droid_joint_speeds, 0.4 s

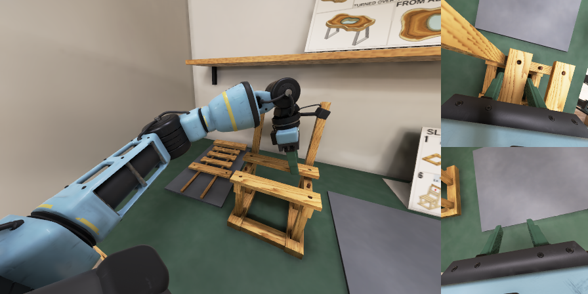R joints 104 57 -50 139 -108 96 57, 456 -214 150, 55 16 -82, 27 -96 -1, 52. L joints 131 32 -78 75 -77 91 -27, 617 152 196, 10 -33 -94, -96 -29 0, 45. Torso joints 343. Base. Head 43 26. Camera 202 63 434, 66 61 -44, 68 -73 0

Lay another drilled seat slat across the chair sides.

[0.01, 0.00, -0.01, 0.00, 0.00, -0.01, 0.00, 0.53, 0.00, 0.03, -0.08, 0.04, 0.03, -0.07, -0.01, 0.68, 0.001, 0.000, 0.000, 0.000, 0.00, 0.00]
